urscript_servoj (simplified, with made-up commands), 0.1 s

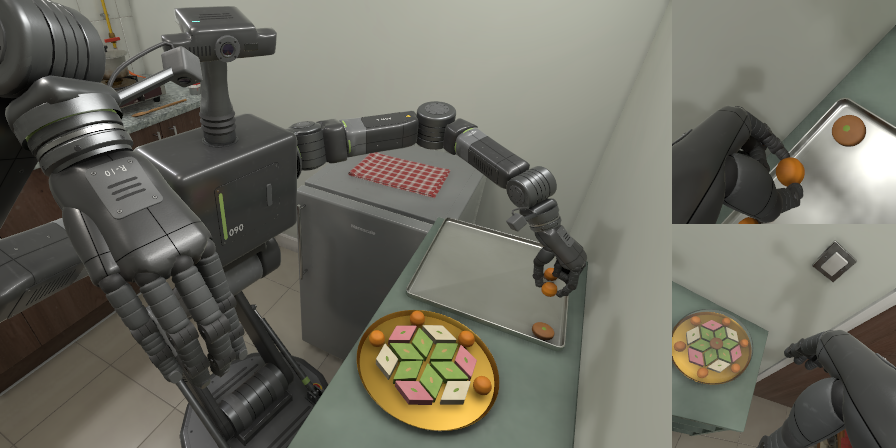R joints 121 55 -59 93 -94 113 -144, 424 -320 399, 0 0 -100, 100 0 0, 96, tips 15 -12 123, 21 106 124, 4 106 125, -13 107 122, -28 104 102. L joints 104 56 -105 81 80 -51 29, 610 363 64, 0 0 -100, -100 3 0, 15, tips 15 -26 124, 15 -68 125, 6 -44 68, -10 -41 61, -21 -41 54. Torso joints 276. Base. Camera 669 -420 655, -53 63 -57, 76 66 2
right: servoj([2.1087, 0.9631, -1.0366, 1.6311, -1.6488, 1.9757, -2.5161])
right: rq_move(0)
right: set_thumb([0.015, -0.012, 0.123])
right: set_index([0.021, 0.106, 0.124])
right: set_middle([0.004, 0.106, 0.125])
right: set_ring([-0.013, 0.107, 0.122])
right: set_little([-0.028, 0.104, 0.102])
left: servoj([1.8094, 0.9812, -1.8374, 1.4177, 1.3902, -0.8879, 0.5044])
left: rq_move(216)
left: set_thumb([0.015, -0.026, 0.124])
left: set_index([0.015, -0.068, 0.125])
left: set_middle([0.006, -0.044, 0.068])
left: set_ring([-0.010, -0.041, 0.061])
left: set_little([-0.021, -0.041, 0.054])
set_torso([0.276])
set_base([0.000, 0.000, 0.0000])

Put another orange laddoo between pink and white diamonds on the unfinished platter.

right: servoj([2.1060, 0.9641, -1.0374, 1.6320, -1.6494, 1.9734, -2.5161])
left: servoj([1.8368, 0.9234, -1.8634, 1.5221, 1.2687, -0.9491, 0.7682])
left: rq_move(254)
left: set_thumb([0.015, -0.032, 0.123])
left: set_index([0.015, -0.062, 0.124])
left: set_middle([0.006, -0.044, 0.067])
left: set_ring([-0.010, -0.041, 0.060])
left: set_little([-0.021, -0.041, 0.055])
set_base([0.000, 0.000, -0.0001])
